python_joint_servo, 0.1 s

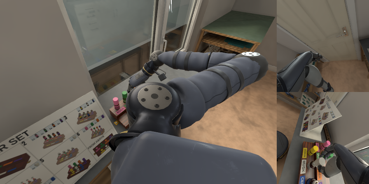R joints 88 142 -104 119 118 -56 -67, 175 -513 143, 0 0 -100, 87 49 0, 21, tips 15 28 124, 24 64 125, 5 62 125, -10 42 56, -22 41 51. L joints 104 67 -53 113 88 -107 43, 440 320 475, 0 0 -100, -100 0 0, 96, tips 15 12 123, 21 -106 124, 4 -106 125, -13 -107 122, -28 -104 102. Torso joints 713. Base. Head -77 46. Camera 68 -78 626, 16 -68 -72, -97 -22 0
right.servo_j([1.540, 2.480, -1.824, 2.073, 2.066, -0.978, -1.169])
right.gripper.move(0.021)
right.move_thumb(0.015, 0.028, 0.124)
right.move_index(0.024, 0.064, 0.125)
right.move_middle(0.005, 0.062, 0.125)
right.move_ring(-0.010, 0.042, 0.056)
right.move_little(-0.022, 0.041, 0.051)
left.servo_j([1.810, 1.171, -0.932, 1.978, 1.529, -1.871, 0.751])
left.gripper.move(0.096)
left.move_thumb(0.015, 0.012, 0.123)
left.move_index(0.021, -0.106, 0.124)
left.move_middle(0.004, -0.106, 0.125)
left.move_ring(-0.013, -0.107, 0.122)
left.move_little(-0.028, -0.104, 0.102)
torso.move(0.713)
base.move(0.000, 0.000, 0.000)
head.move(-1.345, 0.804)

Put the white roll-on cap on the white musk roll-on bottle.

right.servo_j([1.543, 2.477, -1.835, 2.071, 2.062, -0.971, -1.171])
right.gripper.move(0.006)
right.move_thumb(0.017, 0.055, 0.114)
right.move_index(0.022, 0.051, 0.120)
right.move_middle(0.005, 0.049, 0.119)
right.move_ring(-0.010, 0.043, 0.056)
right.move_little(-0.021, 0.040, 0.052)
head.move(-1.344, 0.804)
